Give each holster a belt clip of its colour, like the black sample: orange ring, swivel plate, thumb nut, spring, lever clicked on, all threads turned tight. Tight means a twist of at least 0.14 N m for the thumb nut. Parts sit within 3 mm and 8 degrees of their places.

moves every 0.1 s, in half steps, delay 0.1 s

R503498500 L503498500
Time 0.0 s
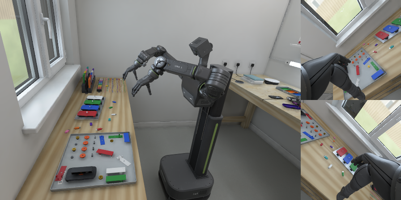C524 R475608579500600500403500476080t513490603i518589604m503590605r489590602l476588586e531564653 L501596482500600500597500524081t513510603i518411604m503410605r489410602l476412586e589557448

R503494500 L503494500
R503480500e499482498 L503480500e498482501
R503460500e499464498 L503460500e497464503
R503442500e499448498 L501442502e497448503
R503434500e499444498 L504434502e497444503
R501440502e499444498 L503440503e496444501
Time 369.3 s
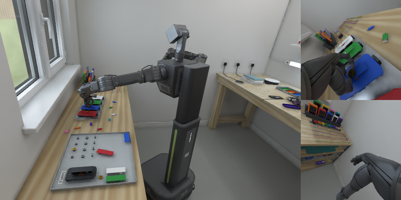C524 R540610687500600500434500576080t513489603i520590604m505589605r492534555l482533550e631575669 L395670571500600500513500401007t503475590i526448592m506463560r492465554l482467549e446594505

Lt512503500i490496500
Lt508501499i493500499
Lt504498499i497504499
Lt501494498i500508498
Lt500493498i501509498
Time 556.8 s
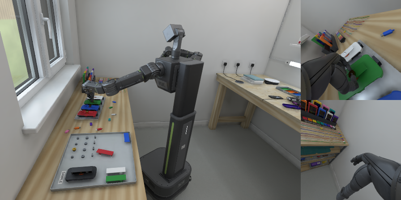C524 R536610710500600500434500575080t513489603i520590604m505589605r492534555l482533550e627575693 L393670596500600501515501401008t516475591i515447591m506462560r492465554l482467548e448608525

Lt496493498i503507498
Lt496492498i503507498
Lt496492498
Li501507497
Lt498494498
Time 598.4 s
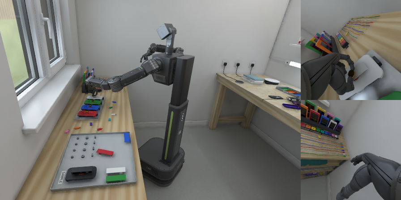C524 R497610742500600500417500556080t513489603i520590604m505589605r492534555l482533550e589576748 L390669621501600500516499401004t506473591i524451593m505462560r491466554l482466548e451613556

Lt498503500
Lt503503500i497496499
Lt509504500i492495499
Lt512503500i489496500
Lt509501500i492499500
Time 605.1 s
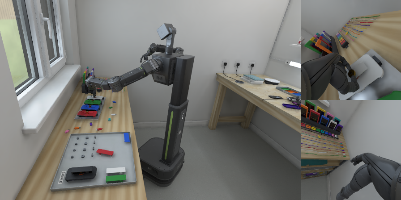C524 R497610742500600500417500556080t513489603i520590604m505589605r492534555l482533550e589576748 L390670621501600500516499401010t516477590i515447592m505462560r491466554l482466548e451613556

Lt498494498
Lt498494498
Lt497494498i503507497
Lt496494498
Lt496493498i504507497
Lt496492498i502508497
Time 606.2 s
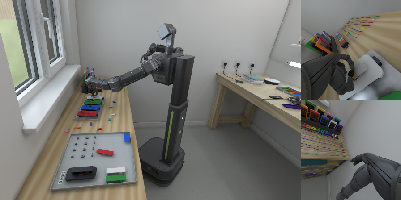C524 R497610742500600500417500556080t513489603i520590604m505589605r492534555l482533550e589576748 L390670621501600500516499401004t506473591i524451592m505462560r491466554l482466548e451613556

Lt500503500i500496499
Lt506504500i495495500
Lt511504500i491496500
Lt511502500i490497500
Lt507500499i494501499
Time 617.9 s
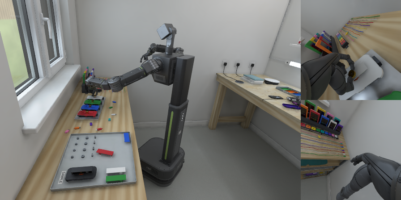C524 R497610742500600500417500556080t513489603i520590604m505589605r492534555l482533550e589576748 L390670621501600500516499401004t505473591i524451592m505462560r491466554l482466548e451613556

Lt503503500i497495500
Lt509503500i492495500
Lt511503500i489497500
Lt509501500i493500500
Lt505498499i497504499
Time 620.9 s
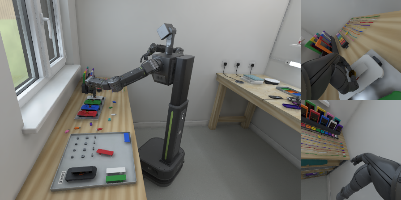C524 R497610742500600500417500556080t513489603i520590604m505589605r492534555l482533550e589576748 L390670621501600500516499401008t515476591i515448592m505463560r491466554l482466548e451613556

Lt496493498i503507498
Lt496493498i503507497
Lt497492498i503507497
Lt498492498i502507497
Lt499492498i501507497
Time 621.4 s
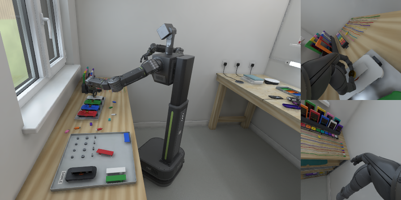C524 R497610742500600500417500556080t513489603i520590604m505589605r492534555l482533550e589576748 L390670621501600500516499401006t509475591i521450593m505462560r491466554l482466548e451613556

Lt497498500i502502500
Lt496501500i502499500
Lt496502500i502496500
Lt499503500
Lt505503500i497495500
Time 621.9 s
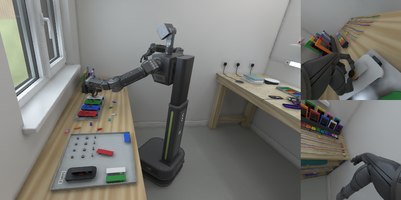C524 R497610742500600500417500556080t513489603i520590604m505589605r492534555l482533550e589576748 L390670621501600499516499401007t503475591i525449592m505462560r491466554l482466548e451613556

Lt510504500i492496500
Lt511503500i489497500
Lt508500499i493500499
Lt503497499i497504499
Lt501494498i501508498
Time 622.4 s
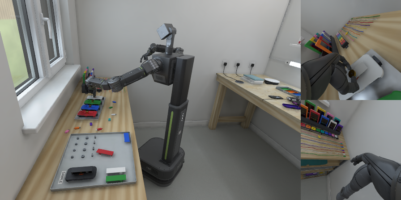C524 R497610742500600500417500556080t513489603i520590604m505589605r492534555l482533550e589576748 L390670621501600500516499401012t516478591i515445592m505462560r491466554l482466548e451613556

Lt500493499i501508499
Lt499494499
Lt498494498i501506498
Lt497494498
Lt497494498i503506497
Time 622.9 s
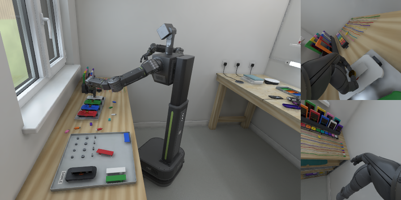C524 R497610742500600500417500556080t513489603i520590604m505589605r492534555l482533550e589576748 L390670621501600500516499401008t515476591i515448592m505462560r491466554l482466548e451613556

Lt496493498i503507498
Lt496493498i503507498
Lt496492498i502508497
Li501508497
Lt499492498i500507497
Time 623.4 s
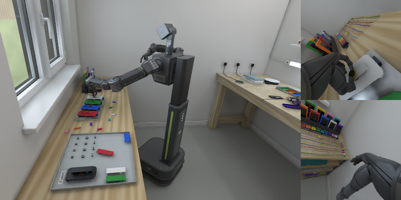C524 R497610742500600500417500556080t513489603i520590604m505589605r492534555l482533550e589576748 L390669621501600500516499401006t508475591i522450593m505462560r491466554l482466548e451613556

Lt497499500i503500500
Lt496502500i503497500
hold
Lt502503500i498495500
Lt508503500i493495500
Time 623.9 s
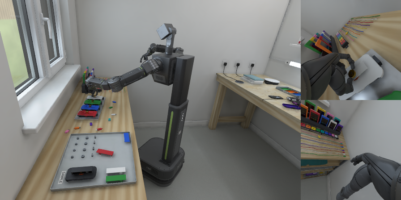C524 R496610742500600500417500556080t513489603i520590604m505589605r492534555l482533550e589576748 L390670621501600500516499401007t503475591i526448592m505462560r491466554l482466548e451613556

Lt512503500i490496500
Li492499499
Lt505499499i496503499
Lt501495499i499507499
Lt501493498i501508498
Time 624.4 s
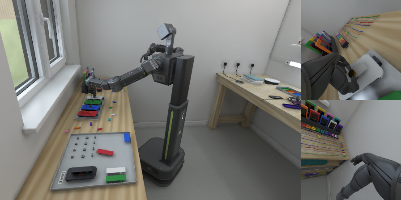C524 R497610742500600500417500556080t513489603i520590604m505589605r492534555l482533550e589576748 L390670621501600500516499401011t516477590i515446592m505462560r491466554l482466548e451613556

Lt499494498i501507498
hold
Lt498494498i502506498
Lt497494498i503506498
Lt496493498
Lt496493498i503507497
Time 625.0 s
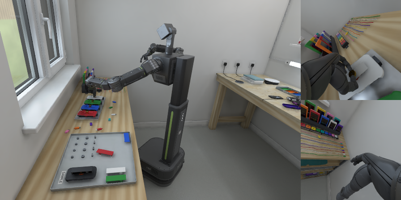C524 R497610742500600500417500556080t513489603i520590604m505589605r492534555l482533550e589576748 L390670621501600500516500401008t514476591i517448592m505462560r491466554l482466548e451613556

Lt496492498
Lt497492498i502508497
Lt498492498
Lt497499500i502502500
Lt496501500i502498500
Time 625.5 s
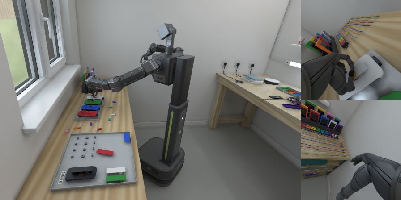C524 R497610742500600500417500556080t513489603i520590604m505589605r492534555l482533550e589576748 L390670621501600500516499401004t507474591i523451592m505462560r491466554l482466548e451613556

Lt496502500i502496500
Lt500503500i500496500
Lt506504500i495495500
Lt511504500i491496500
Lt511503500i491497500
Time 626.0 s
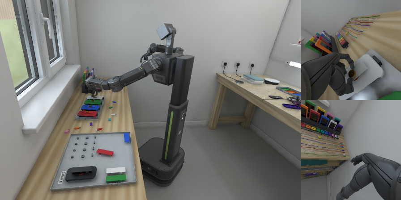C524 R497610742500600500417500556080t513489603i520590604m505589605r492534555l482533550e589576748 L390670621501600500516499401009t505476591i524446592m505462560r491466554l482466548e451613556

Lt507500500i494501500
Lt503496499i498505499
Lt501493499i501508498
Lt498493499i501508498
hold
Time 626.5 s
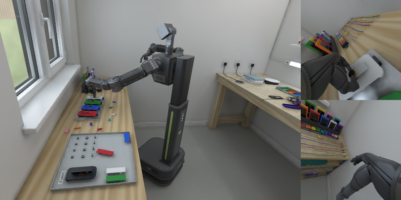C524 R497610742500600500417500556080t513489603i520590604m505589605r492534555l482533550e589576748 L390670621501600500516499401008t516476590i515448592m505463560r491466554l482466548e451613556

hold
Lt497494498i502507497
Lt496494498i503507497
Lt496493498i504507497
Lt496493498i504508497
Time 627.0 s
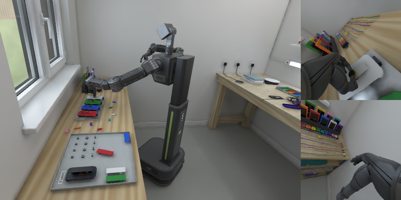C524 R497610742500600500417500556080t513489603i520590604m505589605r492534555l482533550e589576748 L390670621501600500516499401008t513475591i516448593m505462560r491466554l482466548e451613556

Lt497492498
Lt498492498i501508497
Lt497498499i502502499
Lt496500500i502500500
Lt495502500i502497500
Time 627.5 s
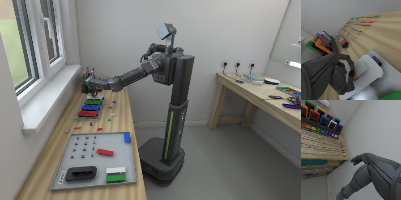C524 R497610742500600500417500556080t513489603i520590604m505589605r492534555l482533550e589576748 L390670621501600500516499401004t507473591i524451592m505462560r491466554l482466548e451613556

Lt498503500i502496500
Lt504503500i498495500
Lt509504500i492495500
Lt511503500i489497500
Lt509501500
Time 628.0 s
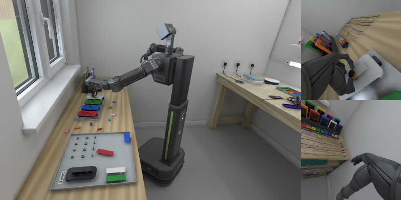C524 R497610742500600500417500556080t513489603i520590604m505589605r492534555l482533550e589576748 L390670621501600500516499401011t508477591i522445593m505462560r491466554l482466548e451613556

Lt505498499i497504499
Lt501494499i500507498
Lt500493499i501509498
Lt498494499
hold
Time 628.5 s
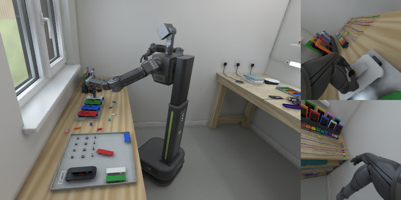C524 R497610742500600500417500556080t513489603i520590604m505589605r492534555l482533550e589576748 L390670621501600500516500401008t516476590i515448592m505463560r491466554l482466548e451613556

Lt497494498i502506497
Lt497494498i503507497
Lt496494498i504507497
Lt496493498i503508497
Lt496492498i502508497
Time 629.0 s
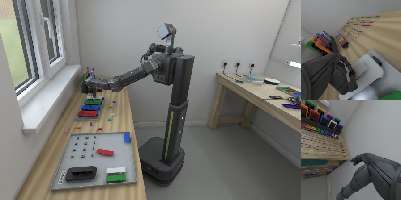C524 R497610742500600500417500556080t513489603i520590604m505589605r492534555l482533550e589576748 L390670621501600500516500401007t513475591i518448593m505462560r491466554l482466548e451613556

Lt497492498i501508497
hold
Lt497499500i502501499
Lt496502500i503498500
L502502499i503497500
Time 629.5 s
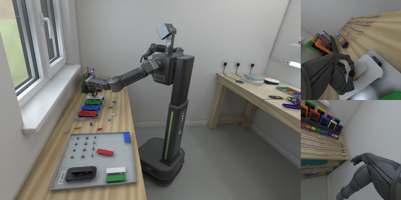C524 R497610742500600500417500556080t513489603i520590604m505589605r492534555l482533550e589576748 L390670621501600500516499401004t506473591i524451592m505462560r491466554l482466548e451613556

Lt501503500i500495500
Lt507503500i494495500
Lt511503500i490496500
Lt510503500i490498500
Lt506500499i495502499
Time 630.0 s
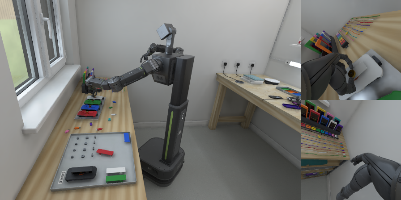C524 R497610742500600500417500556080t513489603i520590604m505589605r492534555l482533550e589576748 L390670621501600500516499401011t510477591i520444593m505462560r491466554l482466548e451613556

Lt502496499i499506499
Lt500493499i501509498
Lt499493499
hold
Lt498494498i502507497
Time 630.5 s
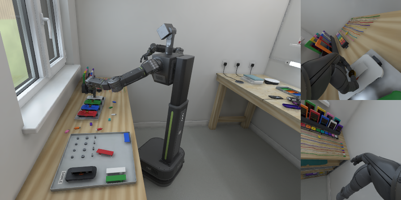C524 R497610742500600500417500556080t513489603i520590604m505589605r492534555l482533550e589576748 L390670621501600500516499401008t515476591i515448593m505463560r491466554l482466548e451613556

Lt497494498i503507497
Lt496494498i503507497
Lt496493498i503508497
Lt496493498i502508497
Lt497492498i502508497
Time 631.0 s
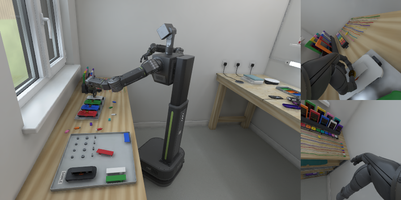C524 R497610742500600500417500556080t513489603i520590604m505589605r492534555l482533550e589576748 L390670621501600500516499401007t511475591i520448593m505462560r491466554l482466548e451613556

Lt498492498i501508497
Lt497498500i502502499
Lt496501500i502499499
Lt496503500i502497500
Lt499503500i501496500
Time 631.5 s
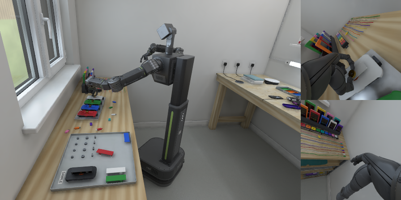C524 R497610742500600500417500556080t513489603i520590604m505589605r492534555l482533550e589576748 L390670621501600500516499401005t504474590i524450592m505462560r491466554l482466548e451613556

Lt505503500i497495500
Lt510503500i492495500
Lt511503500i490497500
Lt508501500i493500500
Lt504497499i497505499
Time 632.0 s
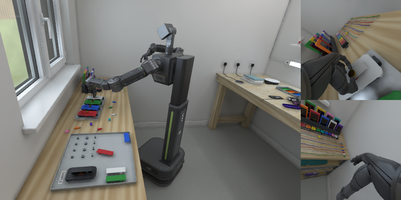C524 R497610742500600500417500556080t513489603i520590604m505589605r492534555l482533550e589576748 L390670621501600500516499401013t514478590i516444592m505462560r491466554l482466548e451613556

Lt501494499i500508498
Lt500493499i501508498
Lt498494499i501507498
hold
Lt497494498i502507497
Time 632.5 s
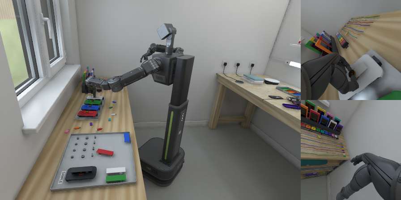C524 R497610742500600500417500556080t513489603i520590604m505589605r492534555l482533550e589576748 L390670621501600500516500401008t516476591i515447593m505463560r491466554l482466548e451613556

Lt496494498i503507497
Lt496494498i504508497
Lt496493498i504508497
Lt497492498i503509497
Lt498492498
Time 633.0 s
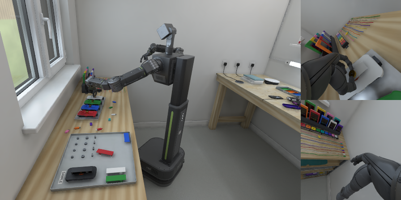C524 R497610742500600500417500556080t513489603i520590604m505589605r492534555l482533550e589576748 L390670621501600500516500401007t510475591i521449593m505462560r491466554l482466548e451613556

Lt499492498
Lt497500500i501500499
Lt496502500i502497499
Lt497503500
Lt502504500i499495500
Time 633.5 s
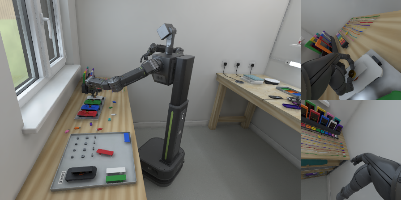C524 R497610742500600500417500556080t513489603i520590604m505589605r492534555l482533550e589576748 L390670621501600500516499401006t504474590i525449592m505462560r491466554l482466548e451613556

Lt508504500i493495500
Lt512503500i490496500
Lt510501500i492499500
Lt505498500i496503500
Lt501495499i499507499
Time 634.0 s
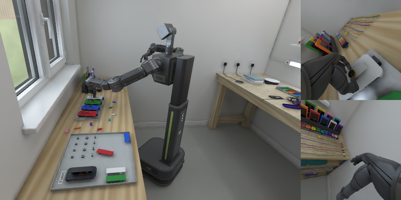C524 R497610742500600500417500556080t513489603i520590604m505589605r492534555l482533550e589576748 L390670621501600500516499401012t516478590i515444592m505462560r491466554l482466548e451613556

Lt500493498i501509498
Lt499494499
Lt498494499
Li502507497
Lt497494498i503507497
Lt496493498i503508497
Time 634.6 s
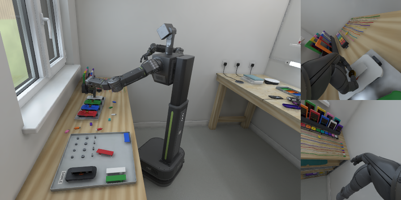C524 R497610742500600500417500556080t513489603i520590604m505589605r492534555l482533550e589576748 L390670621501600500516500401008t515476591i515447593m505462560r491466554l482466548e451613556

Lt496493498i503508497
Lt496492498i502508497
Li502508497
Lt499492498i501508497
Lt497499500i502502499
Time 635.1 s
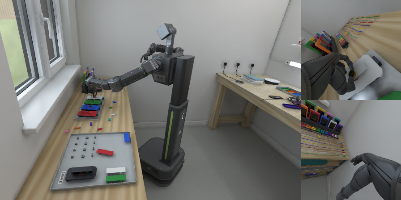C524 R497610742500600500417500556080t513489603i520590604m505589605r492534555l482533550e589576748 L390670621501600500516499401005t508474591i522450593m505462560r491466554l482466548e451613556

Lt496502500i502498500
Lt496503500i502496500
Lt500503500i500496500
Lt506503500i495495500
Lt511503500i491496500
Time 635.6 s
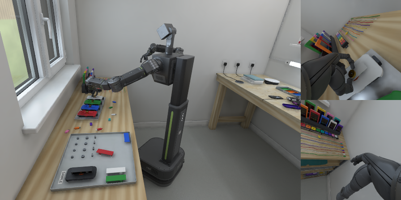C524 R496610742500600500417500556080t513489603i520590604m505589605r492534555l482533550e589576748 L390670621501600500516499401008t503475591i525448592m505462560r491466554l482466548e451613556

Lt511503500i491497500
Lt507500499i494501499
Lt503497499i498505499
Lt500493498i500509498
Lt498493499i501508498
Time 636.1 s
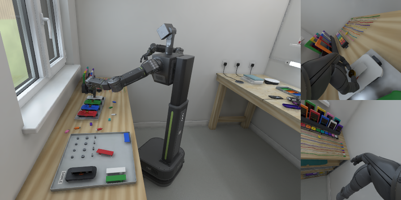C524 R497610742500600500417500556080t513489603i520590604m505589605r492534555l482533550e589576748 L390670621501600500516499401011t516477590i515446592m505462560r491466554l482466548e451613556

Li501507498
Li502507498
Lt498494498
Lt497493498i503507497
Lt496493498i503507497
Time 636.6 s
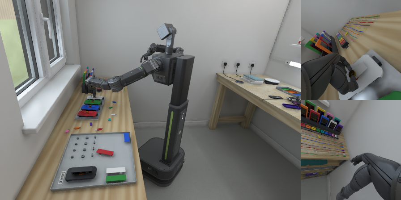C524 R497610742500600500417500556080t513489603i520590604m505589605r492534555l482533550e589576748 L390670621501600500516499401008t514476591i516448593m505462560r491466554l482466548e451613556

Lt496492498i503508497
Lt497492498i502508497
Lt498492498
Lt497498500i502502500
Lt497500500i503499500
